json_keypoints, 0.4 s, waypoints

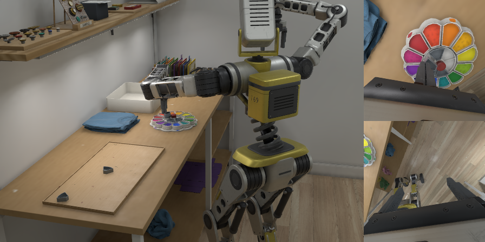R 340 -317 1154, 0 0 -100, 0 -100 0, 110. L 560 165 848, 0 0 -100, -29 -96 0, 1. Base. Camera -1305 1032 1588, 83 -43 -36, -47 -88 -2
{"right": {"points": [340.5, -317.4, 1273.9, 340.5, -252.3, 1154.0, 340.5, -382.3, 1153.9]}, "left": {"points": [559.6, 165.2, 968.4, 556.7, 154.9, 848.5, 562.8, 174.9, 848.4]}, "base": [0.0, 0.0, 0.000]}

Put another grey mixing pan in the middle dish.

{"right": {"points": [340.8, -317.0, 1274.0, 340.8, -251.9, 1154.1, 340.8, -381.9, 1154.0]}, "left": {"points": [559.7, 165.2, 946.0, 557.0, 155.4, 826.0, 562.8, 174.5, 826.0]}, "base": [0.6, 0.0, 0.000]}
